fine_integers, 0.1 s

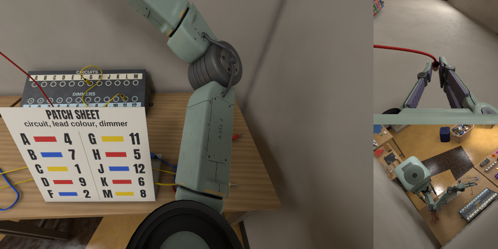R 700 395 1461, 49 83 25, -12 -22 97, 15. Base. Head -2 47. Camera 236 -3 1312, 68 -2 -73, -4 -100 0
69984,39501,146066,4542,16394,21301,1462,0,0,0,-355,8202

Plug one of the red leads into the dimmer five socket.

70037,39776,146234,4467,16414,21257,43,-1,7,1,-355,8197
